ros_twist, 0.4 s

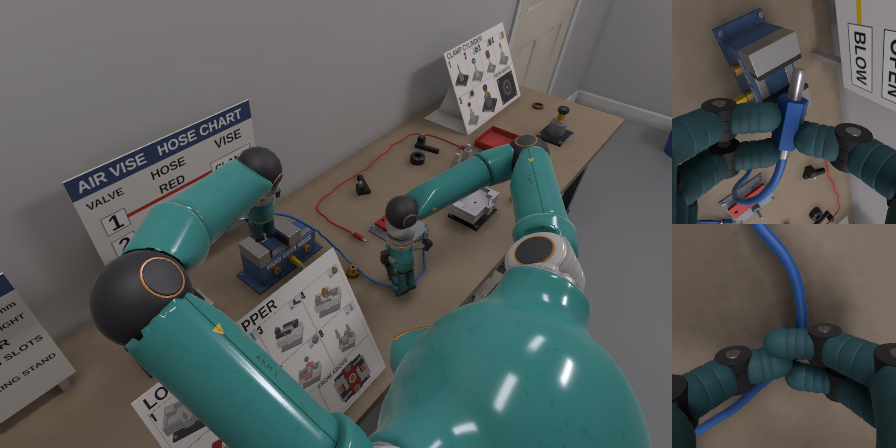R 349 -260 14, -5 1 -100, -91 42 5, 0, tips 0 -4 130, 12 -2 129, -12 8 132. L 551 -21 280, 47 -24 -85, 79 -32 53, 6, tips 0 14 130, 12 -10 131, -12 -9 131. Base. Camera -28 376 884, 50 -55 -67, -74 -67 -1

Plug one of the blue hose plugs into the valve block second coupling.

right_twist: {linear: {x: -0.025, y: -0.010, z: -0.002}, angular: {x: -0.04, y: 0.07, z: -0.64}}
right_gripper: {position: 0.000}
right_thumb: {thumb_x: 0.000, thumb_y: 0.000, thumb_z: 0.000}
right_index: {index_x: 0.000, index_y: 0.000, index_z: 0.000}
right_middle: {middle_x: 0.000, middle_y: 0.000, middle_z: 0.000}
left_twist: {linear: {x: 0.000, y: 0.000, z: 0.000}, angular: {x: 0.00, y: 0.00, z: 0.00}}
left_gripper: {position: 0.000}
left_thumb: {thumb_x: 0.000, thumb_y: 0.000, thumb_z: 0.000}
left_index: {index_x: 0.000, index_y: 0.000, index_z: 0.000}
left_middle: {middle_x: 0.000, middle_y: 0.000, middle_z: 0.000}
cmd_vel: {linear: {x: 0.000, y: 0.000}, angular: {z: 0.000}}
